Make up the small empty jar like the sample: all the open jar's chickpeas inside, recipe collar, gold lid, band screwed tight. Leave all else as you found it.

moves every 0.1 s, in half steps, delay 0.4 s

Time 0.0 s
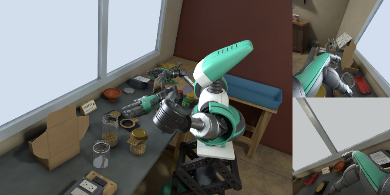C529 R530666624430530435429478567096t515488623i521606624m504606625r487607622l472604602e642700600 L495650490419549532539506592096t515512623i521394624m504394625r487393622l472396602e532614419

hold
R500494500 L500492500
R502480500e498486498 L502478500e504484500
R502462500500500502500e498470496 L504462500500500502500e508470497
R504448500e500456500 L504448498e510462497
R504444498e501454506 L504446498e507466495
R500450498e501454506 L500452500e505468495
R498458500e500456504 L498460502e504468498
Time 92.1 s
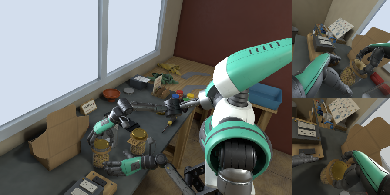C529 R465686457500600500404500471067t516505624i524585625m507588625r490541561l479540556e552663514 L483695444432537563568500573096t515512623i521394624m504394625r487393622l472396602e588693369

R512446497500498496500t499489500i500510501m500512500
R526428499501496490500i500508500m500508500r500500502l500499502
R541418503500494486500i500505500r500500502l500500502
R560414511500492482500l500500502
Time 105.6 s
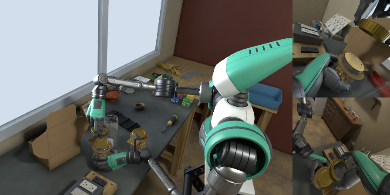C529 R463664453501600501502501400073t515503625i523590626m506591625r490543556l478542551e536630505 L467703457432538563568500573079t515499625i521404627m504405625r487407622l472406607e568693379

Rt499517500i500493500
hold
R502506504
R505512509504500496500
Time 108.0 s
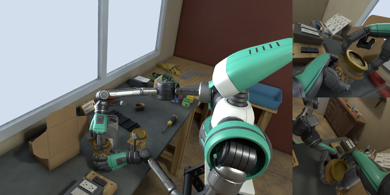C529 R466685459500600501503501400073t514503625i524590626m506591625r490543556l478542551e539635511 L467703457432538563568500574079t515499625i521404627m504405625r488407622l472406607e568693379

hold
Rt502529498i499487500m500485498r500500501l501500501
R500500500498502500500t503543493i498480499m500479496
R500502500500520500500t503544492i498479499m500478496
R500502500500546500500t503545491i498478498m500477496r500500499
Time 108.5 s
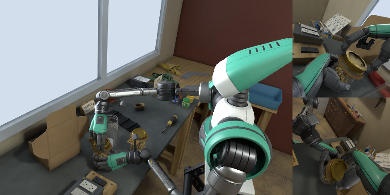C529 R466685459500600501503501400073t515503625i524590626m506591625r490543556l478542551e539636512 L467703457432538563568500573079t515499625i521404627m504405625r488407622l472406607e568693379

R500500502500572500500l500500499
R500500502500594502500
R502500500500604500500
R502502500500608500500
R500502500500608500500
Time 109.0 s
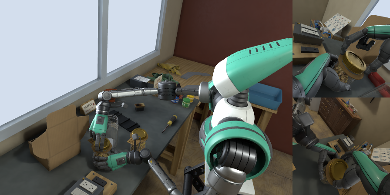C529 R466686459500600501487501401071t515504625i524590626m506591625r490543557l479542552e541637517 L467703457432537563568500573079t515499625i521404627m504405625r488407622l472406607e568693379

R500504500500608500500
R500504500500610500500
R498504502502610500500
R498504502502610500500
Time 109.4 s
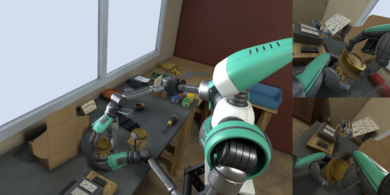C529 R466686459500600501425501434071t515505625i524590625m507591625r490543556l478542551e547636530 L467703457432538563568500573079t515499625i521404627m504405625r488407622l472406607e568693379

R498504502502610500500 Lt501458494
R500504504502604500500
R500504504502568498500
hold
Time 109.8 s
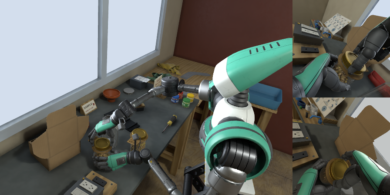C529 R466686459500600499400500506071t515505625i524590625m507591625r490543556l478542551e545636525 L467703457432537563568500573079t514499625i521404627m504405625r488407622l472406607e568692379

hold
hold
R504504504t501523499i499489500m500488499e498494502
R505504505t499500500i500500501m500499500
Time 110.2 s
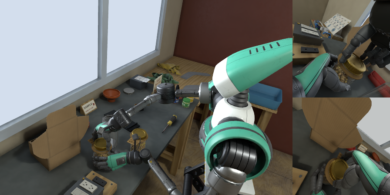C529 R466686458499600500425500567071t515504625i524590625m507591625r490543556l478542551e539638509 L467703456432537563568500573079t514499625i521404627m504405625r488407622l472406607e568692379

R505504505502494498500t500499500i500501500m500501500
R507504505502480498500t499499500i499501500m500502500 Lt502457494
R505504505500448498500t499499500i499502500m500502500
R502504502500414498500t499498500i499502500m500503500
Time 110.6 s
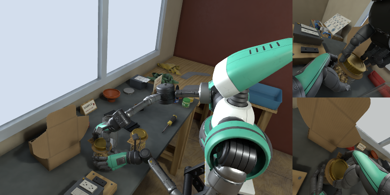C529 R466686459499600500427500568071t515504625i524590625m507591625r490543556l478542551e539638509 L467703457432537563568500573079t514499625i521404627m504405625r488407622l472406607e568693379

R502502500500398498500t500493500i500506500m499506500r500499504l500499503e533492579
R504500500498396498500t500495500i500506500m499504500
R502498500498396498500r500497504l501498506
R500500500498396498500i500499500r500499505l500499504e523494540
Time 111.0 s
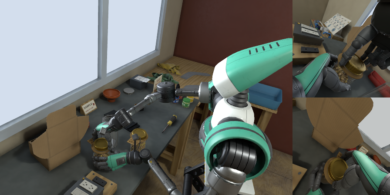C529 R466687460500600501416499554077t515501625i524593625m507593625r490543556l478542551e540638514 L467703456432538563568500573079t515499625i521404627m504405625r488407622l472406607e568693379

R498500500498400500500r500499505l500500503e511486523
R498498500496406500500r500500504l500500502
R498498498498410498500
R498498498498410498500r500500502
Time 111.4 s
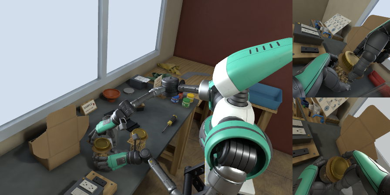C529 R467687460500600501402501482088t515496625i524600625m506598625r490541560l478540554e547637528 L467703457432538563568500573079t515499625i521404627m504405625r488407622l472406607e568692379

R500498498498406500500l500500501
R500500498498402500500
R500498498498416500500
R500498498500454500500
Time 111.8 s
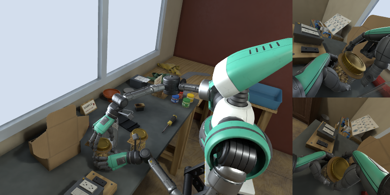C529 R467687460500600501436501423088t515496625i524598625m506598625r490540565l478540558e547636529 L467703457432538563568500573079t515499625i521404627m504405625r488407622l472406607e568693379

Rl501499501
hold
hold
hold
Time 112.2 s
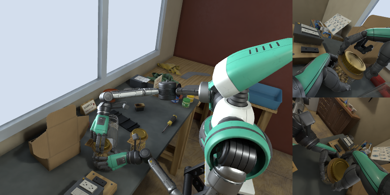C529 R467687460500600500497500400087t515496625i524598625m506598625r490540566l478540559e541638515 L467703457432538563568500573079t515499625i521404627m504405625r488407622l472406607e568693379

hold
R498500500
hold
hold
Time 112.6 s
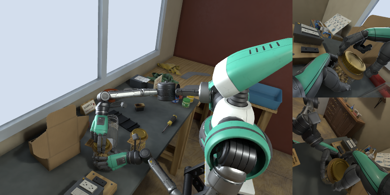C529 R467687460500600500503500400087t515496625i524598625m506598625r490540566l479539560e540637513 L467703457432538563568500574079t515499625i521404627m504405625r488407622l472406607e568693379

hold
Rt500504500i500494500m500494500
R500498498t500510500i500489500m500489500
Rt500511500i500488500m500488500
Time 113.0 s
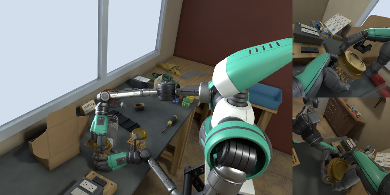C529 R466687460500600500503500400087t515496625i524598625m506598625r490540566l479539560e540637512 L467703457432538563568500573079t515499625i521404627m504405625r488407622l472406607e568693379

R498498498500502500500t500506500i500499500m500499500
R498496500500506500500t501513501i499494501m500494500r500500498l500501499
R500496500500514502500t501530498i499485500m500485498r500500497l500500497
R500498500500532502500t503543494i498477499m500477497l501500497e515500543
R500498500500554500500r500500497l501500497
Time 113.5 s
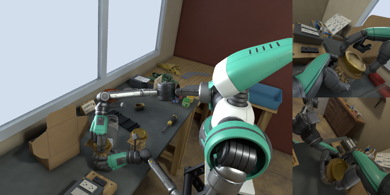C529 R466687459500600500503500400074t515502625i524590625m506592625r490540566l479539560e540637512 L467703457432538563568500573079t515499625i521404627m504405625r488407622l472406607e568693379

R500498502500574500500t503543492i498476498m499476496r500500497l501501497
R500500502500588500500r500500497
R500500502498592502500i497476498r500500497l500500498
R500500500498590502500r500500497l500500498
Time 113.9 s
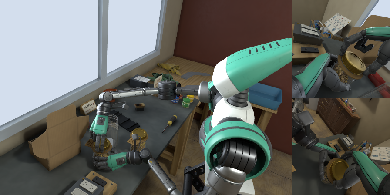C529 R466687459500600501485501401071t515504625i525590625m506591625r490540564l479539557e541637517 L467703457432538563568500573079t515499625i521404627m504405625r488407622l472406607e568693379

R500500500500588500500
R500500500500592500500t503543492r499501498l500501498 Lt502458495i499517502m500516500r499508501
R498500502500598500500
R498500502502604500500
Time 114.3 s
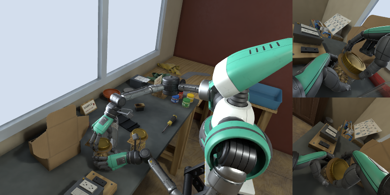C529 R466687459500600500430500428071t515505625i525590625m506591625r491540560l479540554e547636529 L467703457432538563568500573079t515499625i521405627m504405625r488407622l472406607e568693379

R500500502502610500500r500501499l500501499
R500500502502614502500e465504422
R500500502502612502500
R500498502502582500500m500477496r500501499
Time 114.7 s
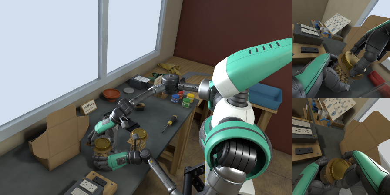C529 R466687459500600500401500488071t516505625i524590625m506591625r490541558l479541552e546634529 L467703457432538563568500573079t515499625i521405627m504406626r487408622l472406607e568693379

R502498502502538500500
hold
R504498504500500500500 Lt503457494i499516501m500514499r500506500
R502498502
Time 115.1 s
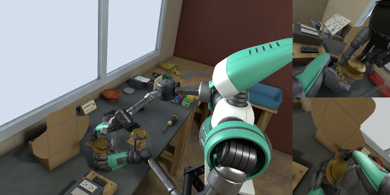C529 R466687459500600500421500562071t516504625i524590625m506591625r490541557l478542551e539635513 L467703457432537563568500573079t515500625i521405627m504406626r487408622l472406607e568693379

R500500500500500500500
hold
R502498500
hold
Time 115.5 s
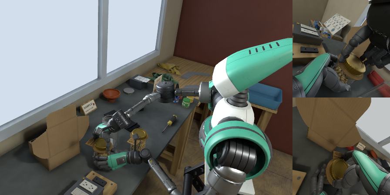C529 R466687459500600500427500569071t516504625i525590625m506591625r490542556l478542551e538636509 L467703457432537563568501573079t515500625i521406627m504406626r487408622l472406607e568693379

hold
Rt500522499i498488500m500488499
R502498502500496500500t501500500i500500501m500499500
R504498502500490498500t500499500i500501500m500501500
R504500502500478498500t499499500i500502500m500502500
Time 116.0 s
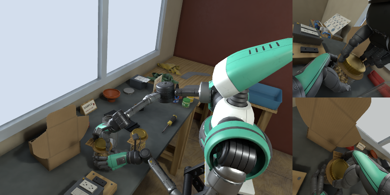C529 R466687459499600500428499569071t516504625i525590625m506591625r490542556l478542551e538636508 L467703457432538563568500573079t515500625i521406627m504406626r487408622l472406607e568693379

R504500500500446498500t498499500i500502500m500502500
R502500500498414498500t499498500i499502500m500503500
R502500500498398498500t499495500i499505500m500506500r500500503l500500502e532492581
R502502500498396500500m500506500r500499504l500499503
R502500498498396500500r500497505l501498506
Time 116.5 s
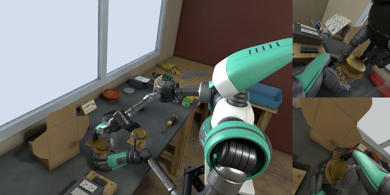C529 R466687459500600501423500563076t517501625i525592626m506593625r490542556l478542551e539636510 L467703457432538563568500573079t516499625i521405627m504406626r487408622l472406607e568693379

R502500498498396498500m500502500r500499505e523494540
R500500498498402500500r500500504l500500503e513486523
R498498500496408500500i500499500m501499500r500501503l500500502
R498498500496412498500r500500502l500500502 Lt499457494m500515499r501507500
